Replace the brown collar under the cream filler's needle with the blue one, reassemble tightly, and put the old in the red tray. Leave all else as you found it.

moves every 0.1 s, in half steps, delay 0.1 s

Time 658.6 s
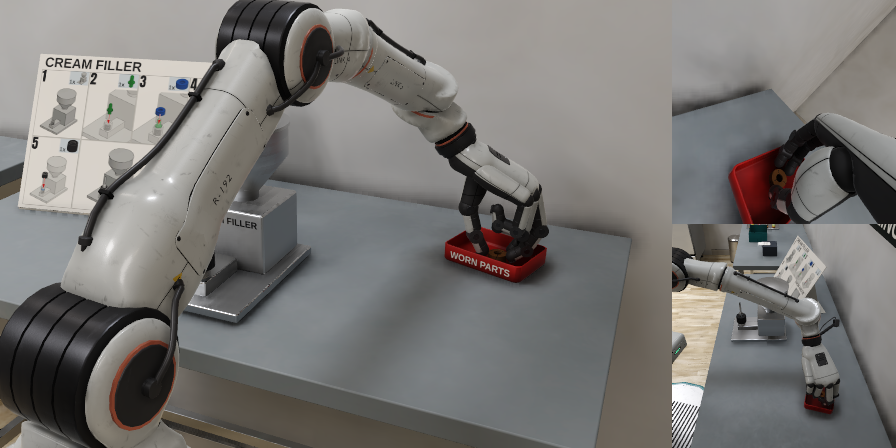C524 R567636533500600500600500492032t521542675i533596677m509594677r486557590l470556581e485541443

R494404490t500482501m500516501r500500503
R486398478m500508500l500500502
R478404469
R475416464
R473432465498500501500
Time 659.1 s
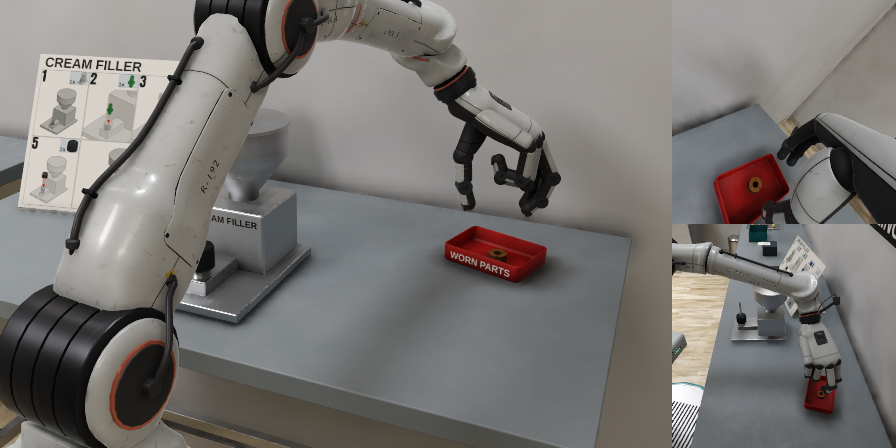C524 R564611528501600501600500492070t521521677i533611678m509612678r486557593l470556585e480530434

R480452472
R486470481
R494488490
R497496495
hold
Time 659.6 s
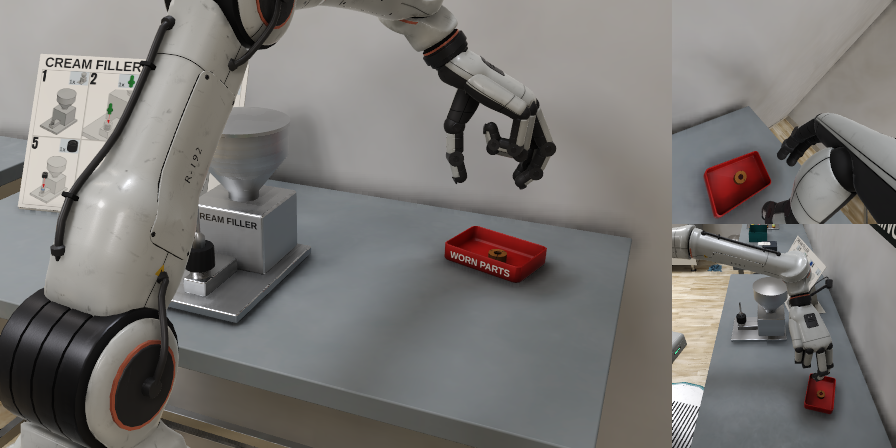C524 R560602523500600500600500492070t521521677i533612678m509612678r486557593l470556585e477526430

R499498498
hold
hold
hold
hold
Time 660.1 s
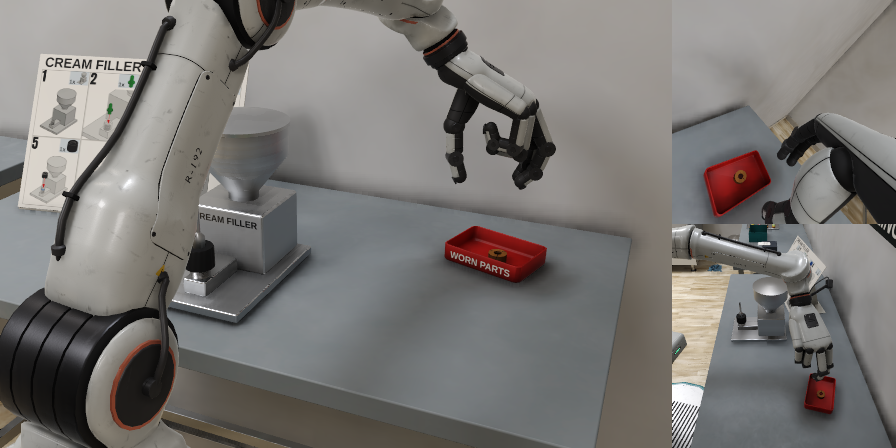C524 R560602523500600500600500492070t521521677i533612678m509612678r486557593l470556585e477526430

hold
hold
hold
hold
hold
